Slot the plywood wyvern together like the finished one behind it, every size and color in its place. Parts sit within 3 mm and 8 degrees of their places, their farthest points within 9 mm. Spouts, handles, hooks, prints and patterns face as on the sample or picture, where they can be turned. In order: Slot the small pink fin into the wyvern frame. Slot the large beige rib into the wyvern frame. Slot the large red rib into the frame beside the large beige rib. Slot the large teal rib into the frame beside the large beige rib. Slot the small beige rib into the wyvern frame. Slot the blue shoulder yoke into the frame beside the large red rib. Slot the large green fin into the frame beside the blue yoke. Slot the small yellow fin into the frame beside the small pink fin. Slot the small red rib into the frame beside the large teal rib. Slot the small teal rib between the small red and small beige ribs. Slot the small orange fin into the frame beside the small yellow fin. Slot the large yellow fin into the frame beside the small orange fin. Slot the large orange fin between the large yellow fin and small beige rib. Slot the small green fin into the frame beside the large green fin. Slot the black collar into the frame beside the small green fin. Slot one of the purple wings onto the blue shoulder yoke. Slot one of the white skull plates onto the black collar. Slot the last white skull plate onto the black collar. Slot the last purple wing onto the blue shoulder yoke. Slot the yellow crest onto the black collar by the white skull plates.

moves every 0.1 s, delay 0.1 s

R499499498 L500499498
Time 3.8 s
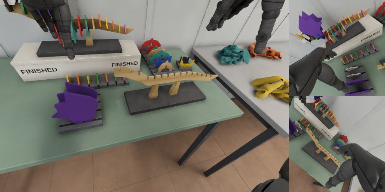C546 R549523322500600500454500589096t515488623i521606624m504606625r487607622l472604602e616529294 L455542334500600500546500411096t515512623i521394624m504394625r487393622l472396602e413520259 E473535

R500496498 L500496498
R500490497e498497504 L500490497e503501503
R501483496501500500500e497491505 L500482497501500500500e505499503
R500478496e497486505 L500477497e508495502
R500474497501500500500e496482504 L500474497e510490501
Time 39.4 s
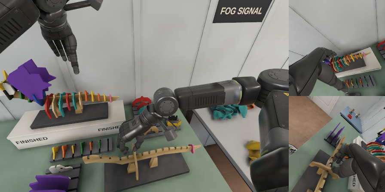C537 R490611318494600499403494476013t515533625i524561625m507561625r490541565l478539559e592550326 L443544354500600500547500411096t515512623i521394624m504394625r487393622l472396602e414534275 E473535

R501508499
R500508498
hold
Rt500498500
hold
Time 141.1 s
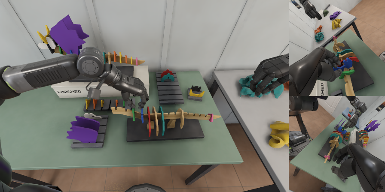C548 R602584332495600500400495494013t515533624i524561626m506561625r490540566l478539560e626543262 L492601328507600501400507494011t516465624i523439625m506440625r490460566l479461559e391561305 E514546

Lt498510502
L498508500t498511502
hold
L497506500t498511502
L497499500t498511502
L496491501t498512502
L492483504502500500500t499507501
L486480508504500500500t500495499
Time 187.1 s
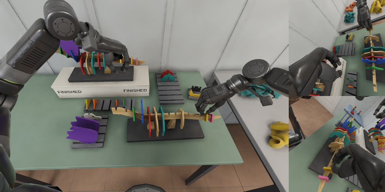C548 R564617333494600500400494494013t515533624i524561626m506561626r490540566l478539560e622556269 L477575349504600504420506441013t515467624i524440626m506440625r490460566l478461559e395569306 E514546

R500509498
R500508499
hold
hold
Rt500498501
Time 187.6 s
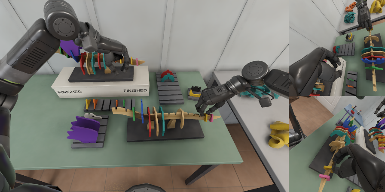C548 R565618333495600500400495494012t515534624i524561626m506561626r490540566l478539560e622556270 L477575349504600504420506441013t515467624i524440626m506440625r490460566l478461559e395569307 E514546

hold
R499502498
R499494498
R503481500t500498501
R510466503e502485498
R520463506t500501500e502482497
R529471509
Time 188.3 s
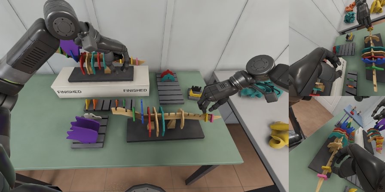C548 R567609334495600500400495494014t515532625i524561626m506561626r490540566l478539560e623551268 L477575349504600504420506441013t515467624i524440626m506440625r490460566l478461559e395568306 E514546

R528485510
R520499507
R509506503
hold
hold
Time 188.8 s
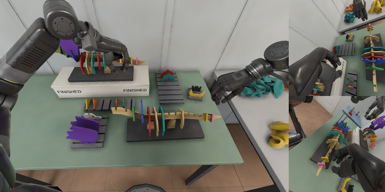C548 R577605338494600499400494494013t515533625i524561626m506561626r490540566l478539560e622551269 L477575349504600504420506441013t515467624i524440626m506440625r490460566l478461559e394568306 E514546

R500499498
hold
hold
hold
B500500503
B500500510
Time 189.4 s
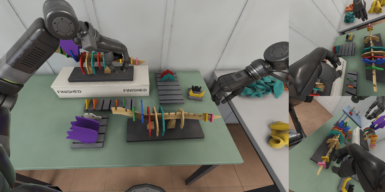C548 R578605337494600500400494494013t515533625i524561626m506561626r490540566l478539560e622551269 L477575349504600504420506441013t515467624i524440626m506440625r490460566l478461559e394568306 E514546

B500500521
B500499533
B500499544
B501499553
B501499561
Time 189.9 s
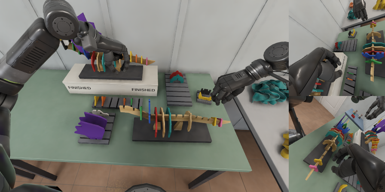C548 R577605337494600500400494494013t515533625i524561626m506561626r490540566l478539560e621551272 L477575349504600504420506441013t515467624i524440626m506440625r490460566l478461559e393568304 E514546

B500499567
B500499572
B501499576
B501499576
B500498577
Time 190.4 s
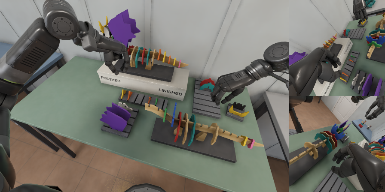C548 R578605337494600500400494494013t515533625i524561626m506561626r490540566l478539560e621551273 L477575349504600504420506441013t515467624i524440626m506440625r490460566l478461559e392568303 E514546

B500498574
B501499573
B501499566
B500499560
B500499551
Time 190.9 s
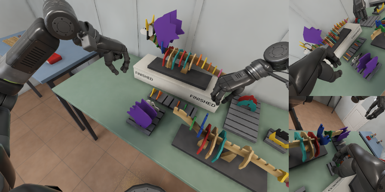C548 R578605337495600499400495494013t515533625i524561626m506561626r490540566l478539560e621551271 L477575349505600504420506441013t515467624i524440626m506440625r490460566l478461559e393568304 E514546

B500499542
B500499533
B500500522
B500500511
hold
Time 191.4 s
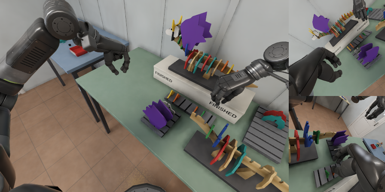C548 R578605337495600500400495494013t515533625i524561626m506561626r490540566l478539560e622551269 L477575349505600504420506441013t515467624i524440626m506440625r490460566l478461559e394568306 E514546

hold
hold
E489499
E464496
E431493
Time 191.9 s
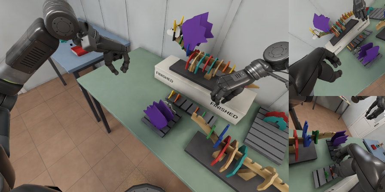C548 R575605339495600499401494491013t515533625i524561626m506561626r490540566l478539560e621551272 L474575348504600504421506439013t515467624i524440626m506440625r490460566l478461559e393568304 E512546

E399491
E376489
E367488
E373488
E391490
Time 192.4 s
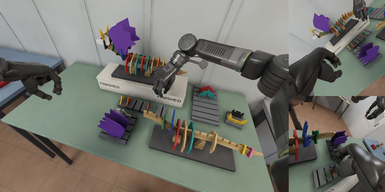C545 R503606361496600497422494438013t515533625i524561626m506561626r490540566l478539560e578552330 L414576313502600506468506405013t515467624i524440626m506440625r490460566l478461559e370570231 E479543

E423493
hold
hold
hold
hold
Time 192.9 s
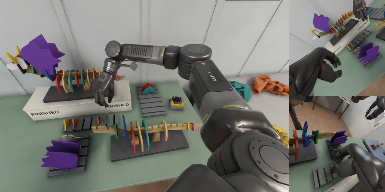C543 R459607354497600495446494416013t515533625i524561626m506561626r490540566l478539560e541553350 L391577280500600506501506400013t515467624i524440626m506440625r490460566l478461559e377570188 E460541

hold
hold
hold
R503494503500505500500
R506490507500511500500
R511491513500515500500
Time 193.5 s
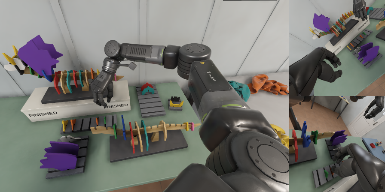C543 R460605356497600495440495420013t515533625i524561626m506561626r490540566l478539560e544552350 L391577279500600506501506400013t515467624i524440626m506440625r490460566l478461559e377570187 E460541

R514496517500517500500
R516500521500519500500
R515502521500519500500
R515503520501519500500e521498497
R515504520501519500500e521496496
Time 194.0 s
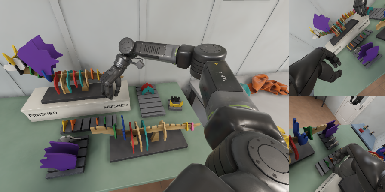C543 R467605366496600497417495444013t515533625i524561626m506561626r490540566l478539560e555552348 L391577279500600506501506400013t515467624i524440626m506440625r490460566l478461559e377570187 E460541

R515503519500519501500
R515503519500519501500
R515504519500519500500
R514504519500519500500
R514503520501519500500
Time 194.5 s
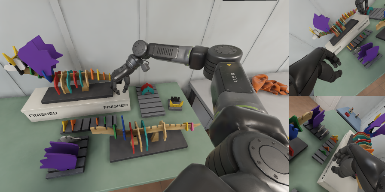C543 R474608377494600498403494476013t515533625i524561626m506561626r490540566l478539560e565552346 L391577280500600506501506400013t515467624i524440626m506440625r490460566l478461559e377570187 E460541

R515503520501519500500
R515503519500519500500
R515503519500518500500
R515502519501519500500e511496496
R514502519501519500500e508495497
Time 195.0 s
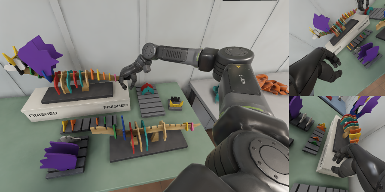C543 R482610388494600500401494510013t515533625i524561626m506561626r490540566l478539560e571552344 L391577280500600506501506400013t515467624i524440626m506440625r490460566l478461559e376570187 E460541

R514503520500519500500
R514503520500519500500
R515504520501519499500
R514503519501519500500
R514503519500519500500
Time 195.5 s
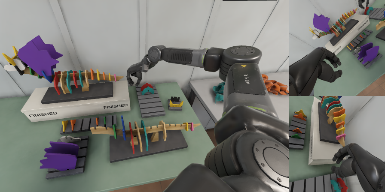C543 R490613399495600502410494544013t515533625i524561626m506561626r490540566l478539560e575551342 L391577280500600506501506400013t515467624i524440626m506440625r490460566l478461559e376570187 E460541

R514502519500519500500
R514503519501519500500
R514503520501519500500e499495501
R514503520500519500500e496494502
R514502520500519500500
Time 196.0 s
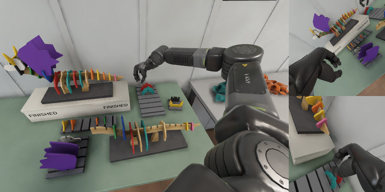C543 R497615410495600504430494572013t515533625i524561626m506561626r490540566l478539560e574549342 L391577280500600506501506400013t515467624i524440626m506440625r490460566l478461559e376570187 E460541

R514504519500519500500
R514506519501519499500
R513508518501519499500
R512510517500519500500
R512514515500520500500
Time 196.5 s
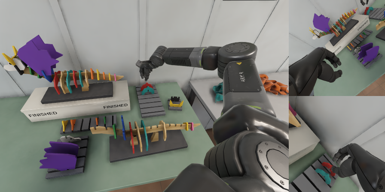C543 R504619421497600505459494591013t515533625i524561626m506561626r490540566l478539560e570550344 L391577280500600506501506400013t515467624i524440626m506440625r490460566l478461559e376570187 E460541

R509516512501519500500
R505516507501515500500
R502515503500511500500
R501509500e493500502
hold
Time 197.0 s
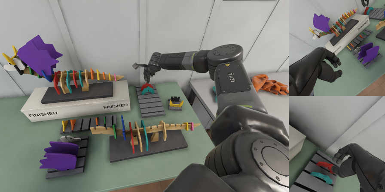C543 R507627425499600505482495598013t515533625i524561626m506561626r490540566l478539560e565552346 L391577280500600506501506400013t515467624i524440626m506440625r490460566l478461559e377570187 E460541

hold
hold
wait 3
R499498498
hold
R499498499
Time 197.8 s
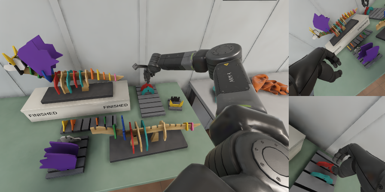C543 R507627424499600505482494598013t515533625i524561626m506561626r490540566l478539560e565551346 L391577280500600506501506400013t515467624i524440626m506440625r490460566l478461559e377570187 E460541

hold
hold
hold
R500505499501501500500
R499510499
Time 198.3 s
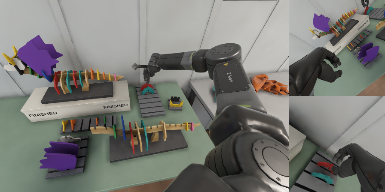C543 R506628425499600506482494598013t515533625i524561626m506561626r490540566l478539560e564552346 L391577280500600506501506400013t515467624i524440626m506440625r490460566l478461559e377570187 E460541

R499513499
R500511499t500504500i500496500m500497500
R500508499t500506500i500494500m500494500
R500502499t500506500
Rt500506500i499494500m500494500
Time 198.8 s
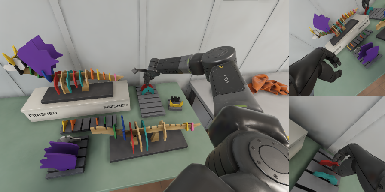C543 R506634425499600506482494598004t515537625i524556626m506556626r490540566l478539560e562554347 L391577280500600506501506400013t515467624i524440626m506440625r490460566l478461559e377570187 E460541

R501497499t500502499m500499499
R501494499t501511496i498495498m500495497r500500499l500501499
R500489499t502520492i498492496m499492495r500500497l501500497
R500478499t503526489i498489495m499489495
R500467498500499500500t503524490i498489495m499489495r500500497l501501497
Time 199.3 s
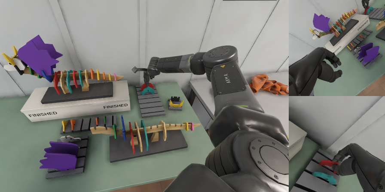C543 R506629425499600506482494598001t515539624i524555626m506555625r490540564l479539557e564553346 L391577280500600506501506400013t515467624i524440626m506440625r490460566l478461559e377570187 E460541

R500461495500493500500i497488495m500489494r500500497l501501497
R501460490500487500500m500488494e520486493
R501462481500483500500r500500497l500500498e525487489 Le500499500
R501467472500482500500
R501474464499481500500r500500497l500500498
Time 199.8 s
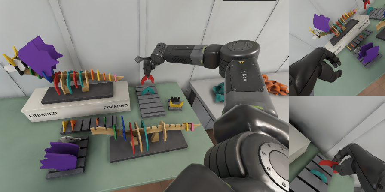C543 R507611418498600506461493592000t515539624i523555625m508555625r490540560l479540554e576547342 L391577280500600506501506400013t515467624i524440626m506440625r490460566l478461559e376570187 E460541

R501478459499481500500
R501483456500481500500
R502487454500481500500r500501498l500501499
R501489454499481500500
R501491453499480500500
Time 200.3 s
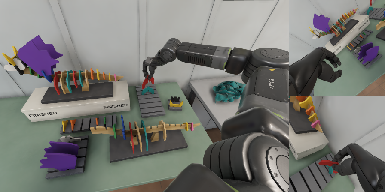C543 R507602395496600505432494573000t515539624i523555625m508555625r490541557l479541552e591550332 L391577280500600506501506400013t515467624i524440626m506440625r490460566l478461559e376570187 E460541

R501491454499480500500
R501492453499480500500i498489495r499501499l500501499
R501492454499481500500
R501492454499481500500
R501491454499481500500
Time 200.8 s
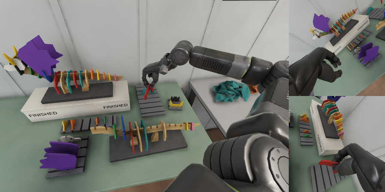C543 R508598371494600503411493545000t515539624i523555625m508555625r490542556l478542551e601555324 L391577280500600506501506400013t515467624i524440626m506440625r490460566l478461559e376570188 E460541

R501491454499481500500
R501491454499480500500e510510487
R501492454500480500500e507510489
R501494454499481500500e507509490
R501497454499481499500e505506492
